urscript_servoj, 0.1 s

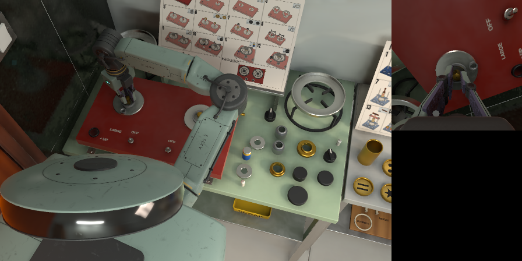R joints 13 104 -84 104 -75 92 22, 591 320 857, 0 0 -100, -95 33 0, 15. Torso joints 570. Base. Camera 32 -237 1918, 43 24 -87, 41 -91 -5
servoj([0.2189, 1.8189, -1.4680, 1.8185, -1.3055, 1.6049, 0.3781])
rq_move(222)
set_torso([0.570])
set_base([0.000, 0.000, 0.0000])

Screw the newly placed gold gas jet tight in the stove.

servoj([0.2226, 1.8624, -1.4985, 1.8182, -1.2719, 1.5656, 0.8099])
rq_move(255)
set_base([0.000, 0.000, -0.0001])
